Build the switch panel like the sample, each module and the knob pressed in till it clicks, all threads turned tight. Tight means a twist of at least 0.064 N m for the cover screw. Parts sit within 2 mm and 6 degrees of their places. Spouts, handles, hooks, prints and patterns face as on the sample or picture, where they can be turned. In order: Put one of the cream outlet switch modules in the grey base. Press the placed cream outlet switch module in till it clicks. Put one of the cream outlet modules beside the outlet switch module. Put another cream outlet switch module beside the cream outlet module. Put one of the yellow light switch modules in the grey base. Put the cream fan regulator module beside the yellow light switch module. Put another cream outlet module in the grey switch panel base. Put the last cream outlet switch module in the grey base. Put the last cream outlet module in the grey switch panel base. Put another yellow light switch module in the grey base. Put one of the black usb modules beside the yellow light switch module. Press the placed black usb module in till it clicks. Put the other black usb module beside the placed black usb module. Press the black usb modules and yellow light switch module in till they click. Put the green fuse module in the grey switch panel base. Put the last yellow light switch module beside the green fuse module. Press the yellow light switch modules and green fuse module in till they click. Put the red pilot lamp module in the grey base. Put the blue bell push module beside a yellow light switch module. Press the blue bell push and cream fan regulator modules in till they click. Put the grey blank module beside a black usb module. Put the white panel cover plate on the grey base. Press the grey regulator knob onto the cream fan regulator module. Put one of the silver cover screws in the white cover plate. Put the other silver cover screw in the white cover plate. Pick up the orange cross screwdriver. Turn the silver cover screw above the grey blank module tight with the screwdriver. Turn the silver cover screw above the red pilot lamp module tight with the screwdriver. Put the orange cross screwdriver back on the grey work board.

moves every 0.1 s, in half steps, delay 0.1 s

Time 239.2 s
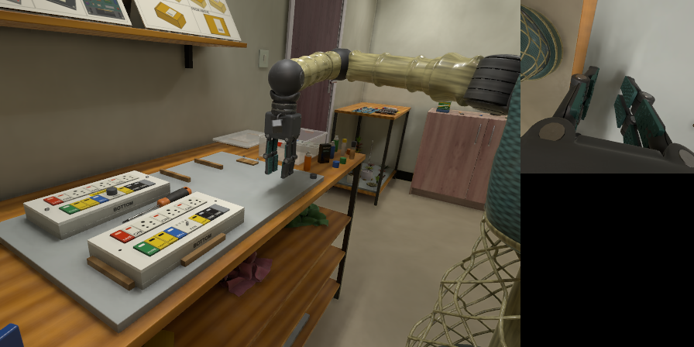C520 R518562447500600499415500553036e576496554

R568500578
R568498578
R567508578
R565522577
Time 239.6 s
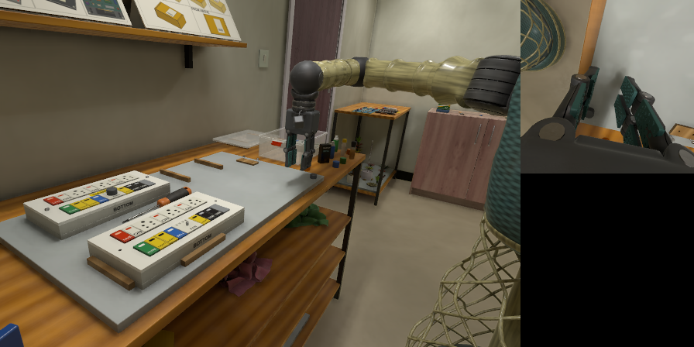C520 R533562465500600499415500553036e599502566

R558532571
R548532557
R535526541
R523516525
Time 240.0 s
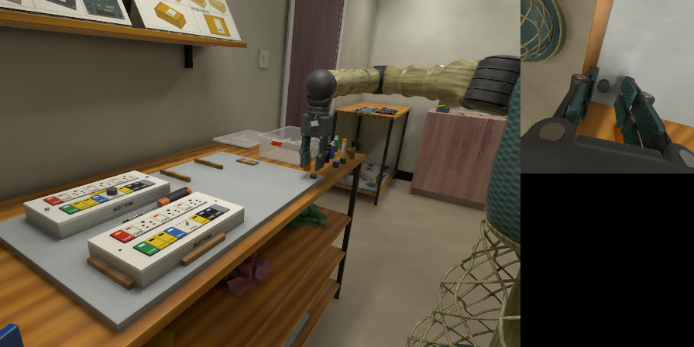C520 R545568480500600499415500553036e622508573

R511508512
hold
R500500500
hold
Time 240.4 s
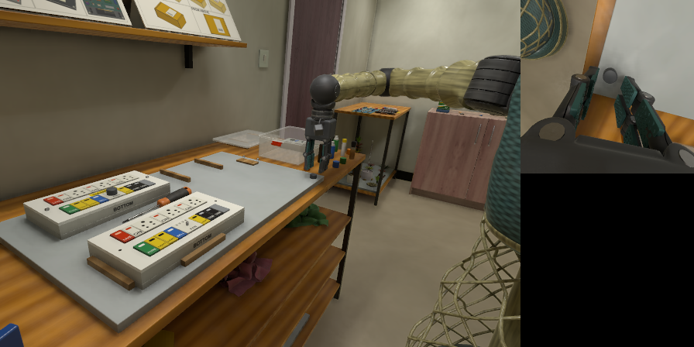C520 R549571484500600500415500553036e628510574

hold
R502506501
R502514501
R502518501
R500520500
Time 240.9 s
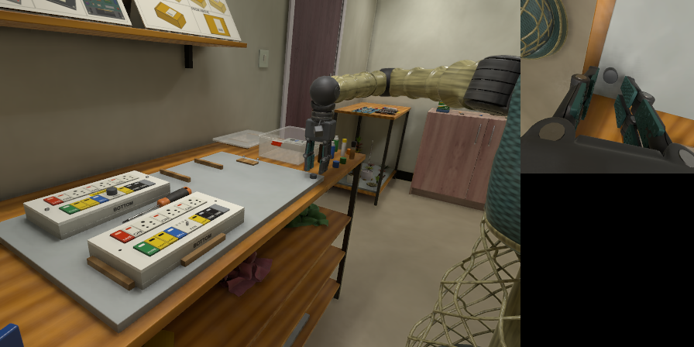C520 R549572484500600500415500553036e629510574

R500516500
R501510498
R501504498
hold
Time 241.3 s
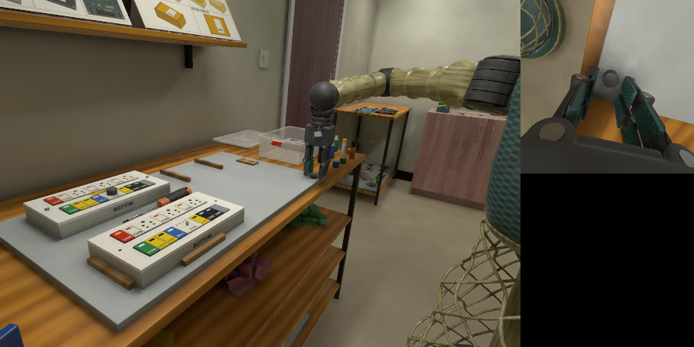C520 R549576484500600500415500553036e629510574

R500500500500500500475
hold
hold
R501498498
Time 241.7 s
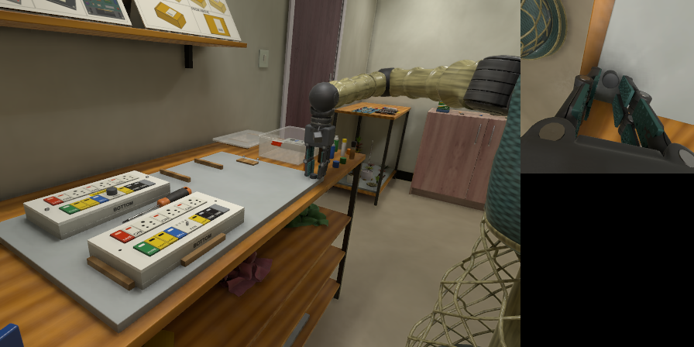C520 R549576484500600500415500553021e629510574

hold
hold
hold
R501488498
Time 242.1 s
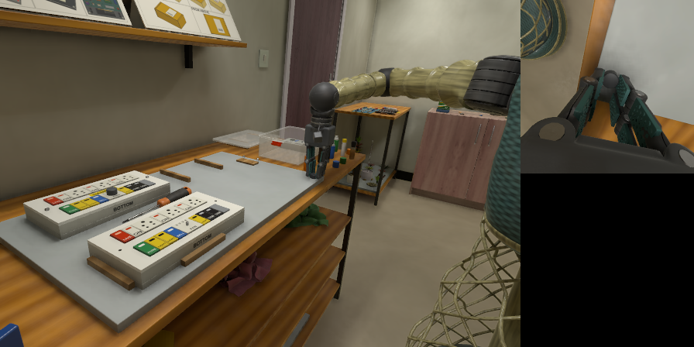C520 R549576484500600500415500553020e629510574

R499474497
R494460492
R486450480
R472448463
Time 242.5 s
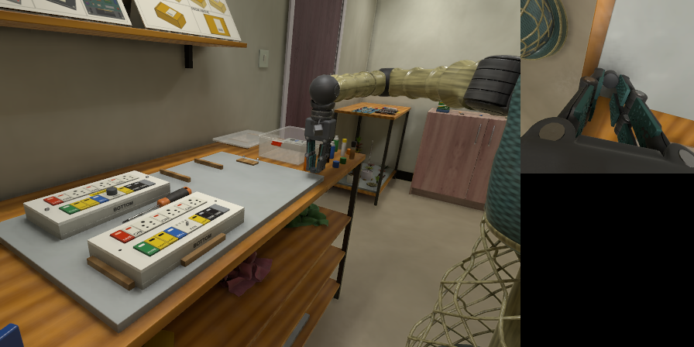C520 R548570483500600500415500553020e628510574

R459452446
R446472429
R439492420
R436500415
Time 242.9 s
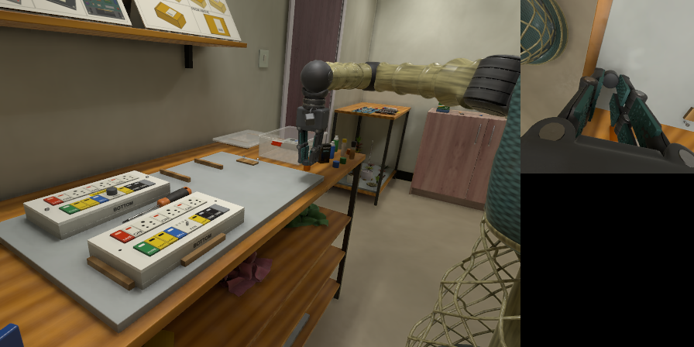C520 R538562470501600500415500553020e610505570

R436500415499500502500e386474451
R436500415e390482444
R436500415e396482439
R434500414e400480434
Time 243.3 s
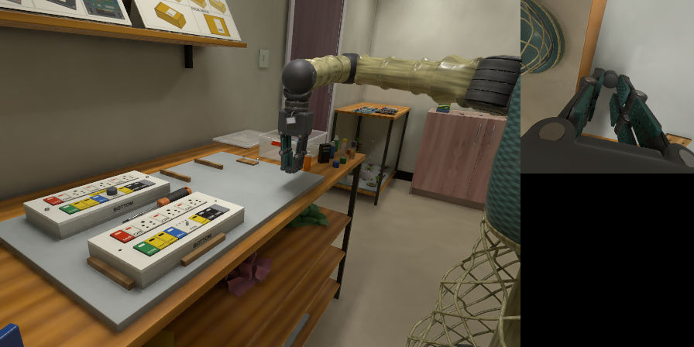C520 R524562451501600500415500553020e584499559

R434500414e406478430
R436500415e413480428
R436498415e419488428
R436498415
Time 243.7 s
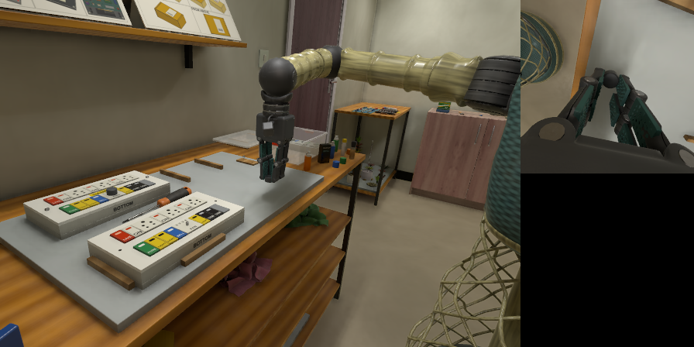C520 R510562433501600500415500553020e563494543

R434500414
R434502414
R435500417
R435500417
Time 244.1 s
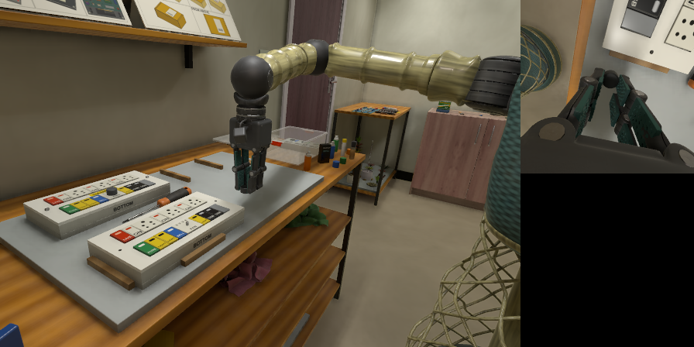C520 R496562414501600500415501553020e546491525

R435500417e445498414
R435500417e451502416
R439500420e456502417
R449500434e465504429
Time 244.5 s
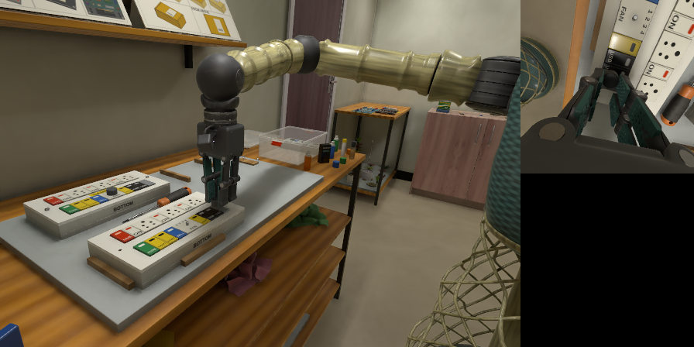C520 R482562395501600500415501553020e533490506

R461500448
R471500467
R483500482
R492498493
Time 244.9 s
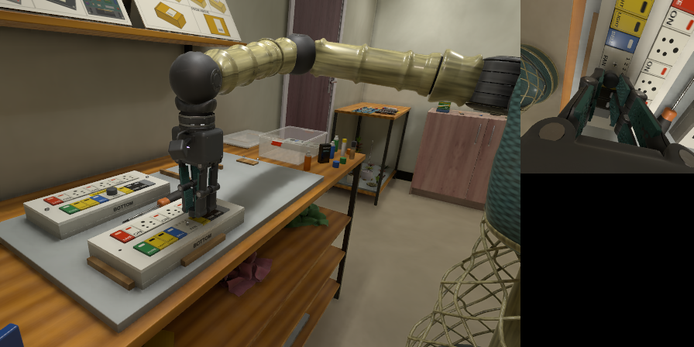C520 R474562385501600500415500553020e527491493

R499498497
hold
hold
R496502494
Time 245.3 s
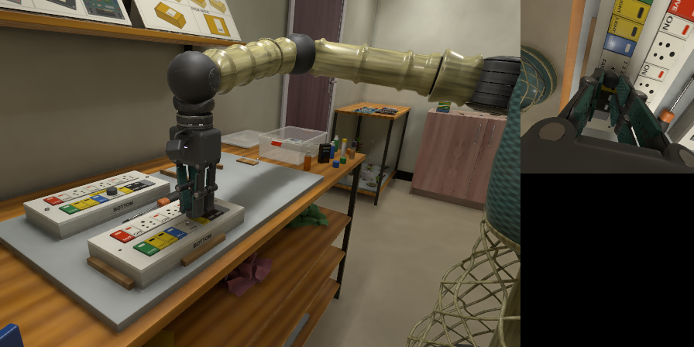C520 R473562384500600500415500553020e527491492

R491506489
R492506487
R495504490
R499504496
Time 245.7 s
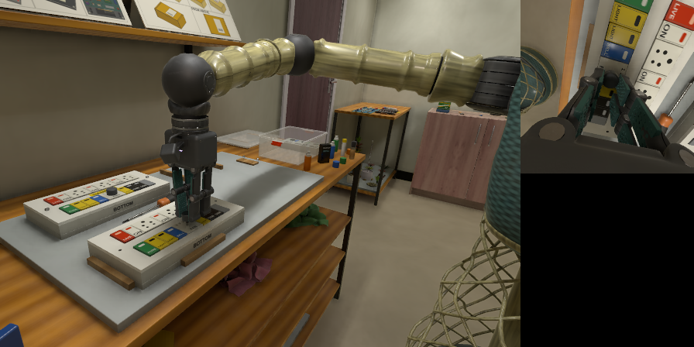C520 R472563382500600500415500553020e526491490

R500506500
R500506500
R500506500
R503506499
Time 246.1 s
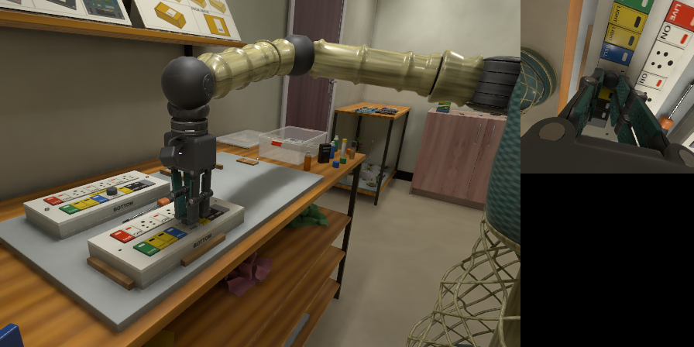C520 R472564382500600500415500553020e526492489

R503506499
R500504500
hold
hold
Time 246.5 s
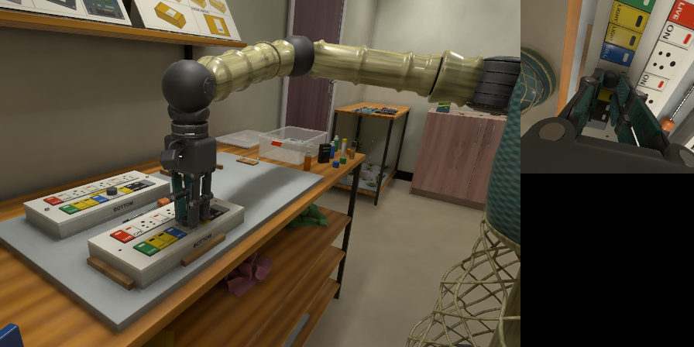C520 R472565382500600500415500553020e526492489

hold
R501508498
R501516498
R502522501
R500528500
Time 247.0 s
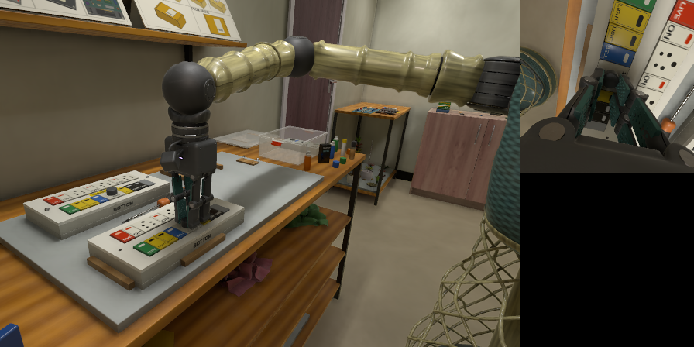C520 R472566382500600500415500553020e526493489

R500530500
hold
hold
R500514500
R500502500503500499510
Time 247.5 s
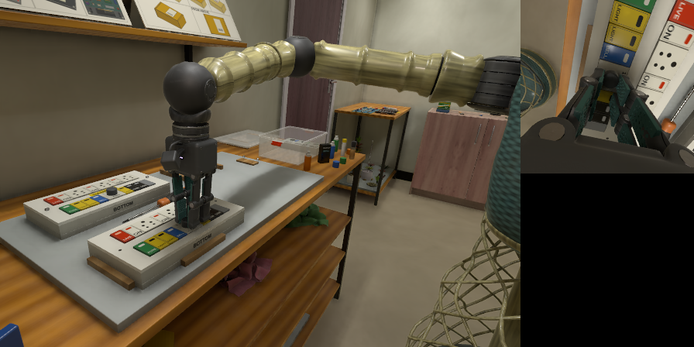C520 R472566382499600499415500553020e526493489

R500498500503500499509
R500498500502500501500
hold
R503496499
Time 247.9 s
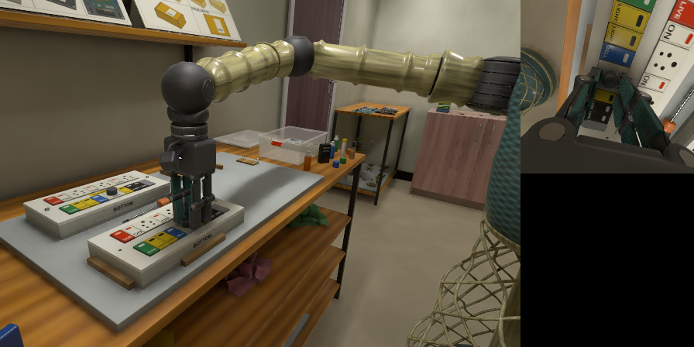C520 R472566382500600500416500553030e526492489

R501488498
R500480500
R500482500
R502490501500502500492
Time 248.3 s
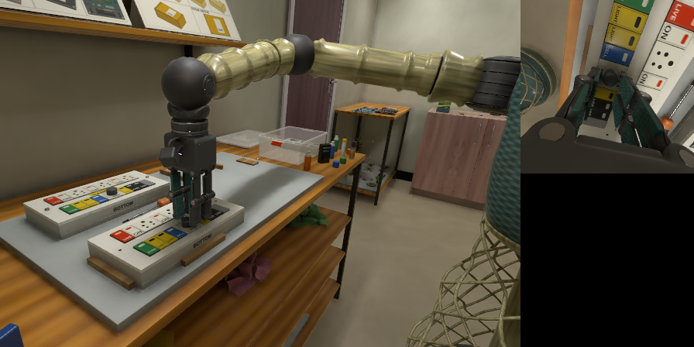C520 R472563382500600500416500553030e526491489

R503496510500506500500e503504510
R506498521500512500500e507506522
R513500542500520500500e516504541
R519498563500526500500
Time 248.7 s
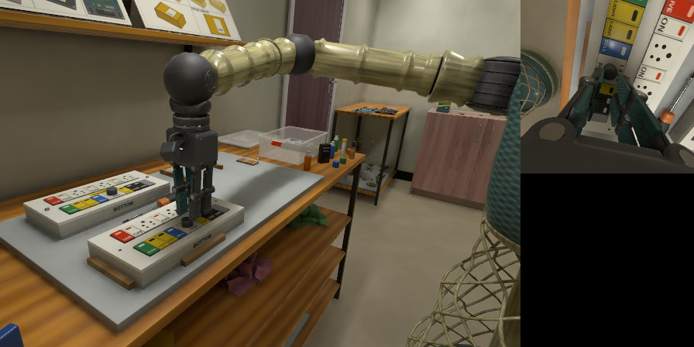C520 R472562384500600500418500557022e527491491

R522498584500528500500
R527498596500528500500
R529500601500528500500
R529500601501528498500
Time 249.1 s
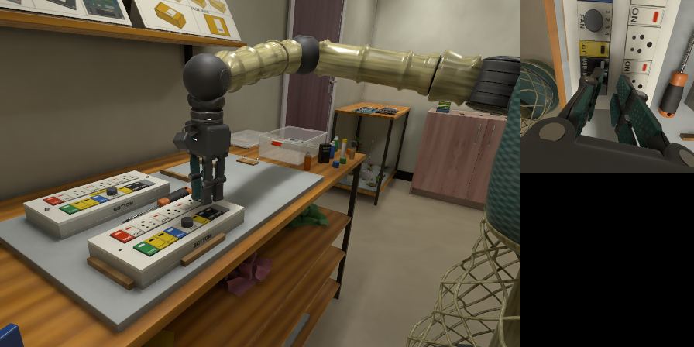C520 R477562402499600500432500573022e534491508

R527500600503528499500e556510585
R527500600503528499500
R527500600501528498500
R527498600500528500500
